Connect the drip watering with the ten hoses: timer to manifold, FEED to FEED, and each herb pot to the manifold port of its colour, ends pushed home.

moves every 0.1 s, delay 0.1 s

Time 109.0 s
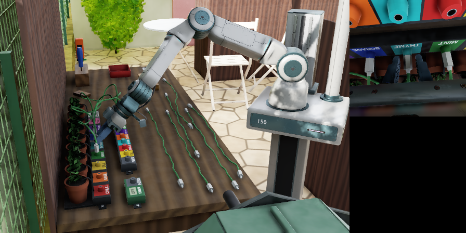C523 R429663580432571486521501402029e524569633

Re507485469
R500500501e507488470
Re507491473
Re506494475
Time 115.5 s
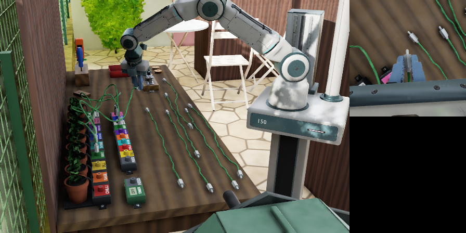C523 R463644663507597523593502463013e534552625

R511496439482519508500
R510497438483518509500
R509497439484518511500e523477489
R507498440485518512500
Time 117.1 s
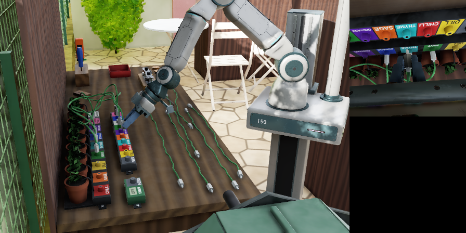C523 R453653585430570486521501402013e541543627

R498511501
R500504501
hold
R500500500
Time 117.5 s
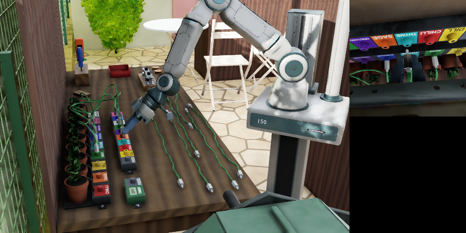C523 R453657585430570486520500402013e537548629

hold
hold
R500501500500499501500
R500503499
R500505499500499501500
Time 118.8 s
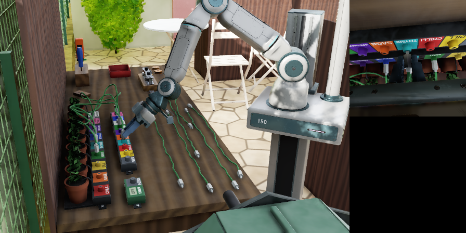C523 R453661585428568485521501402013e534551631

R499513500
R499515500
R499517500
R499519500
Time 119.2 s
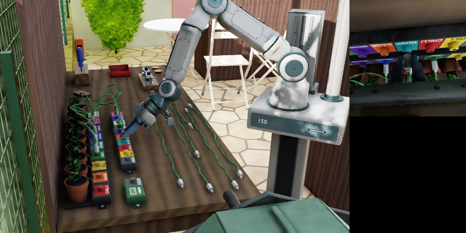C523 R453661585427567485521501402013e533553631

R499521500
R499521500
R499522500
R497502499500500500500
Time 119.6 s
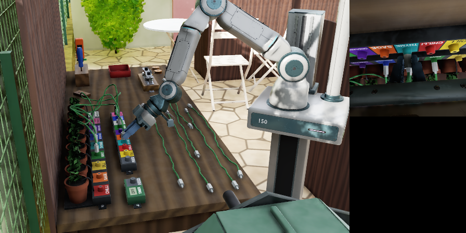C523 R453662585427566484522501402013e532554632

hold
hold
R498502499500500500500
hold
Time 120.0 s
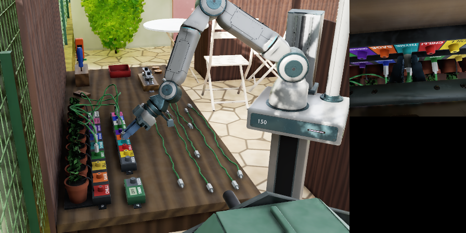C523 R453662585427566484521501402013e533554632

hold
R498500499
R498499499
R498498499
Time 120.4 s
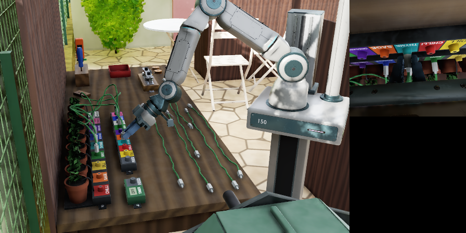C523 R453662585427567485521501402013e533553632

hold
hold
R500500500500500500500
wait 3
R500500500500500500516
hold
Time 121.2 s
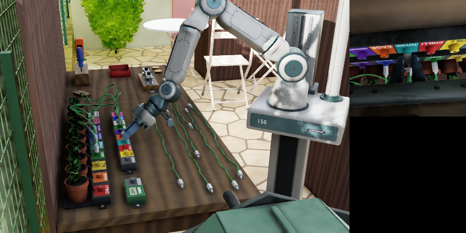C523 R453662585427567485521501402013e533553631

hold
hold
R503497500
R508490502500500501500
R514483504500499500500
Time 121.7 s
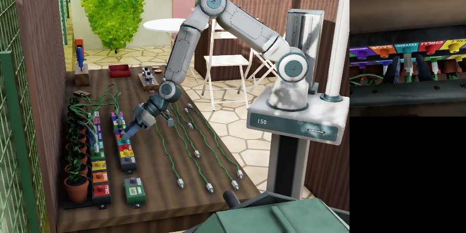C523 R453662585427567485521501402029e534552631

R518481506501497498500
R519483507502494494500
R519486510503489489500
R518488513505485485500
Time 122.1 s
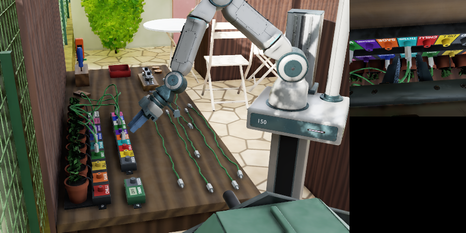C523 R460655587430570482526501403029e541544632

R517490518507482484500
R515492520508482484500
R513494524509482484500
R511497525510482485500
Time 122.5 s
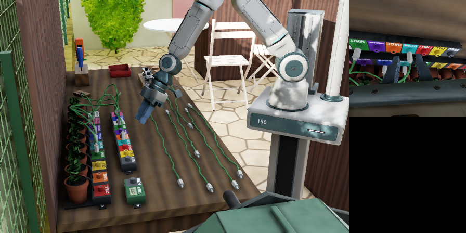C523 R468650594453585475549501413029e550534627

R510499527511482486500
R509501529512482486500
R508501530513483487500
R507501530514483488500
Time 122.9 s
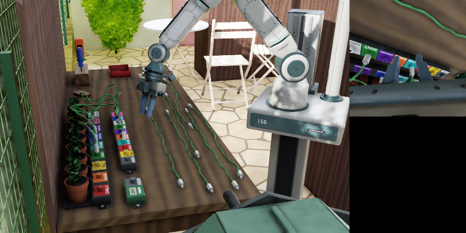C523 R472649606479596480571501429029e550534622

R507502530515482489500
R505503530516482490500
R504503530516482492500
R504503530516482493500
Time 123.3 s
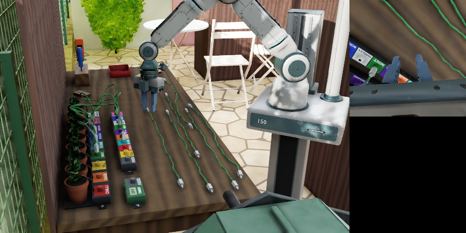C523 R475650619498600499587501450029e546538619

R503503531517482494500
R502503531517483495500
R501503530517483496500
R500504531518482497500
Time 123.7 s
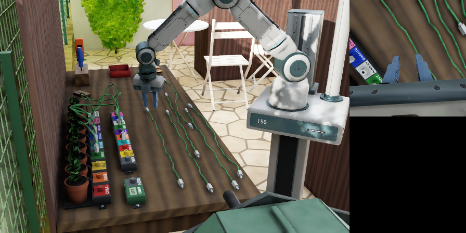C523 R477651632505597523597501475029e544541615

R499505530518482498500
R498506529518482500500
R498506530518482501500
R497507529518483502500
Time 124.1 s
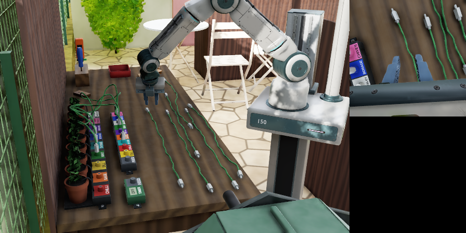C523 R476653645499587549600500502029e542543608

R495509527518483503500
R495511523515484504500
R496513519511488503500
R497512514506493502500
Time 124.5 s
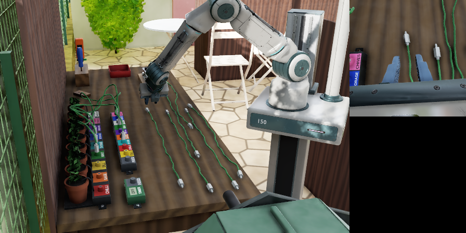C523 R475657657482572566596500526029e541549596

R498507507503497501500
hold
hold
hold
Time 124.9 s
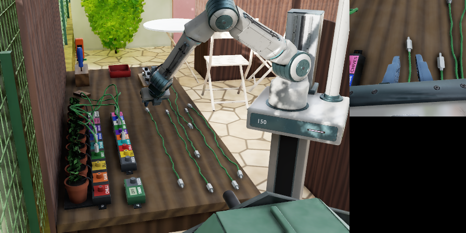C523 R474660660476568569594500533029e539554591

R497505512500501501500
R493510523
R491515529501501501500
R492517528
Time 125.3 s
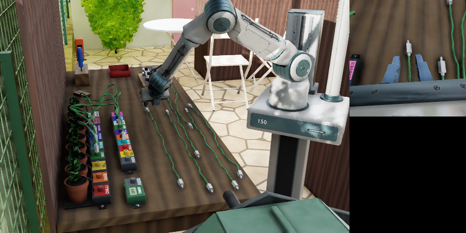C523 R473662665476568570595500532029e537557593

R494518522
R496518516
R497516508
R499511503501500500500
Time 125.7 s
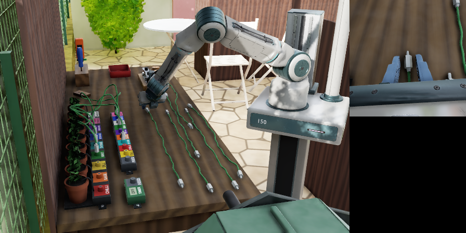C523 R470670675476567570595501532029e530566596

R500506501
hold
hold
R500500500500500500471
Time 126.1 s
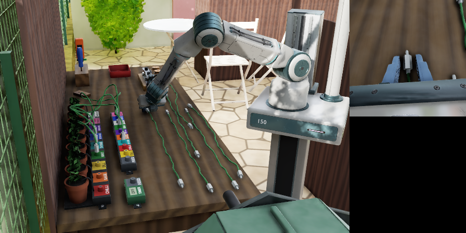C523 R469673676476566571595500531029e529569595

hold
hold
hold
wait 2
R500489500499501500500
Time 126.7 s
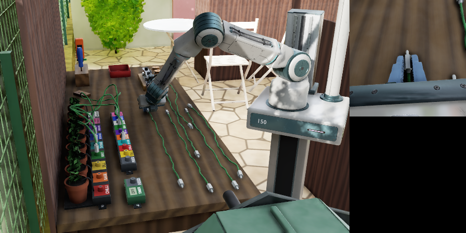C523 R469673676476566571595500531015e529569595

R500476499497502499500
R500464498492506498500
R500458495487510497500
R498453492483513496500
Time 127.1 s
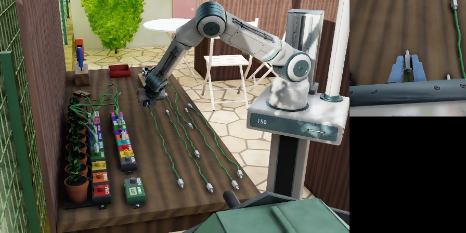C523 R469664675480570568596501528015e532558603

R497452488480514496500
R494453482479515497500
R490455477479515498500
R485460470478515499500
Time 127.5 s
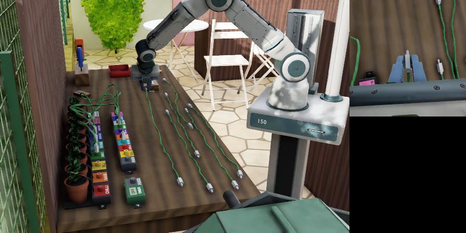C523 R468644671495587549600501507015e541543624

R480466465478515501500
R476473461479516502500
R472479458479516503500
R469484457479515504500
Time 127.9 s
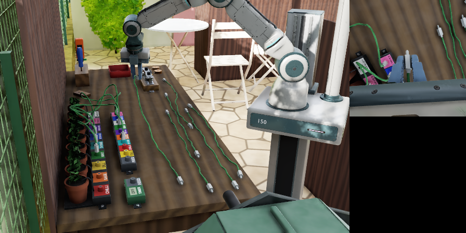C523 R460629657502598521599501484015e541543632

R467489457479515505500
R464494457480515507500
R462500458480515508500
R462509461481515509500
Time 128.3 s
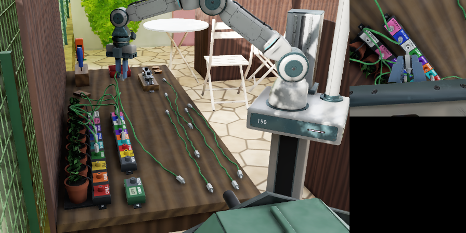C523 R446624638495599491593501463015e535551634

R463518465481515510500
R467528469482516511500
R472536474483516512500
R478542481484515513500
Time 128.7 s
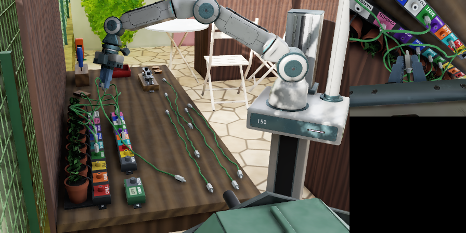C523 R430631623477592467582500443015e530559636

R482543487485515514500
R488540492488512511500
R493535495493508508500
R497529497497504504500
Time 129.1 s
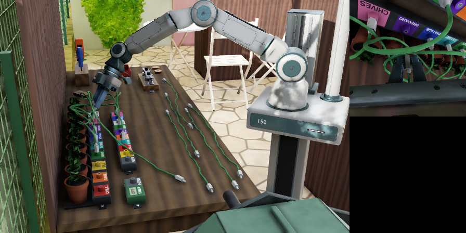C523 R422648617454577456569500428015e528564644

R499522499
R500512500
R501505500500500500500
hold
